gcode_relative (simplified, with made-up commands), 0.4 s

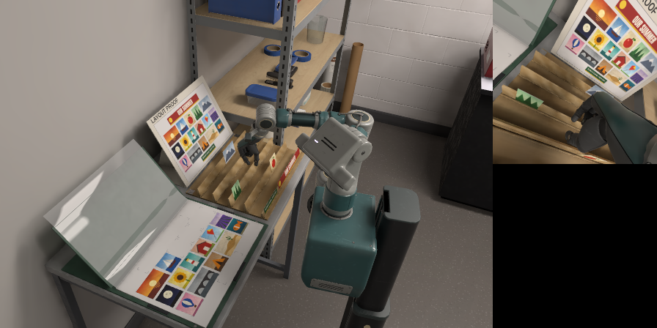R 360 -457 95, -28 5 -96, 91 -32 -28, 9, tips 15 29 125, 15 64 126, 6 43 74, -10 41 66, -21 39 59. Base. Camera 117 784 1084, 16 -77 -62, -97 -23 3

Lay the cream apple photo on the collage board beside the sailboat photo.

G91 G1 X-42.4 Y-80.0 Z-5.3 A-0.7 B-4.5 C0.3 S9.2
